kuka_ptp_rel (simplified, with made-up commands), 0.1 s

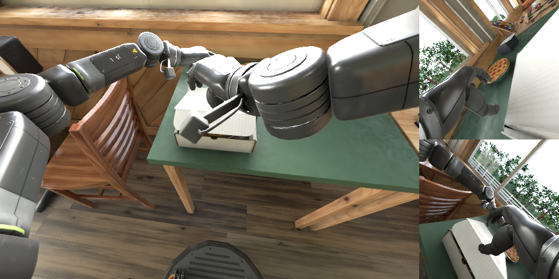R joints 149 20 -118 127 44 -44 104, 453 65 196, 37 24 -90, 71 55 44, 63, tips 15 8 124, 24 85 125, 6 85 125, -10 40 66, -21 39 60. L joints 100 31 -94 60 -39 35 118, 716 91 83, 29 -36 -89, -41 79 -46, 63, tips 15 -8 124, 23 -85 125, 6 -85 125, -10 -40 66, -21 -39 59. Torso joints 169. Base. Camera 166 12 440, 59 9 -80, 12 -99 -2

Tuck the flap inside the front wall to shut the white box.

R: PTP_REL {A1 -0.31, A2 -1.00, A3 0.51, A4 -0.38, A5 0.77, A6 -1.01, A7 0.74}
R: GRIP(62.3)
L: PTP_REL {A1 -0.53, A2 -0.31, A3 0.16, A4 -0.42, A5 0.08, A6 -0.11, A7 -0.44}
L: GRIP(62.2)
